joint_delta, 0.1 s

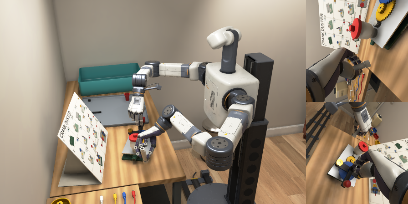R joints 84 38 -77 109 88 -63 0, 497 -24 124, 1 -1 -100, 34 94 0, 0, tips 16 43 124, 24 53 125, 6 51 126, -10 41 61, -21 40 55. L joints 85 54 -87 130 37 -88 38, 518 220 102, 26 51 -82, -89 46 0, 15, tips 15 -30 124, 24 -60 125, 6 -59 125, -10 -43 56, -22 -42 51. Torso joints 606. Base. Camera 676 1303 926, -16 -88 -45, -98 20 -2

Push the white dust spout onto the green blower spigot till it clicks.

R502500501500502498500500t500504499i500499500m500498499r500500500l500500500 L504523534460590568496486t501485495i499505499m500509496r500500500l500500500 T498
